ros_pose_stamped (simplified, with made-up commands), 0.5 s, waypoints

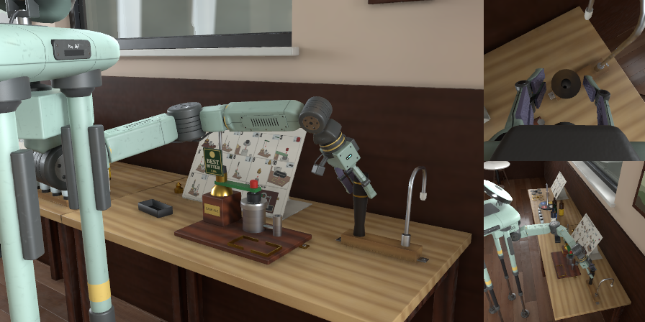R 490 -698 157, 30 -49 -82, -85 -53 0, 68. Base. Camera -782 -620 522, 96 18 -23, 18 -98 -2
pose: {position: {x: 0.4895, y: -0.6981, z: 0.1570}, orientation: {x: 0.834, y: -0.465, z: 0.260, w: 0.146}}
gripper: {position: 0.0682}
base: {forward: 0.0000, left: 0.0000, turn_left: 0.000}

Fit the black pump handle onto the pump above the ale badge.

pose: {position: {x: 0.4898, y: -0.6991, z: 0.1510}, orientation: {x: 0.834, y: -0.465, z: 0.260, w: 0.147}}
gripper: {position: 0.0302}
base: {forward: -0.0002, left: -0.0001, turn_left: 0.000}
